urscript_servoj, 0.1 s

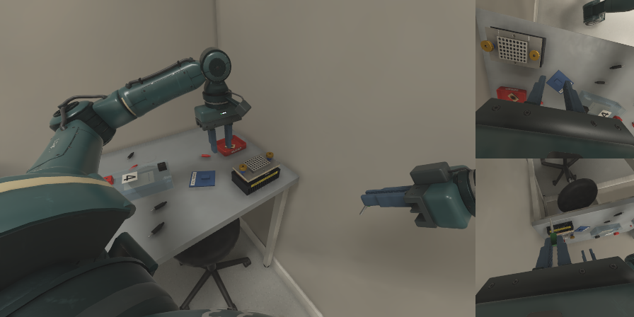R joints 112 45 -107 116 109 -38 -6, 442 -26 186, 21 67 -72, -95 31 2, 10. L joints 86 67 -66 106 93 -109 108, 423 341 178, 1 0 -100, -93 36 -1, 35. Torso joints 314. Base. Head 36 37. Camera 100 51 456, 65 47 -60, 58 -81 0
servoj([1.9546, 0.7804, -1.8698, 2.0215, 1.9028, -0.6657, -0.1108]) # right
rq_move(231) # right
servoj([1.4935, 1.1628, -1.1579, 1.8464, 1.6317, -1.8953, 1.8932]) # left
rq_move(173) # left
set_torso([0.314])
set_base([0.000, 0.000, 0.0000])
set_head([0.6230, 0.6432])

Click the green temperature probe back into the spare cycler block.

servoj([1.9429, 0.6057, -1.8725, 1.9182, 1.8594, -0.6152, -0.0158]) # right
rq_move(254) # right
servoj([1.5050, 1.2377, -1.1377, 1.8856, 1.6679, -1.9209, 1.8662]) # left
set_base([0.000, 0.000, 0.0001])
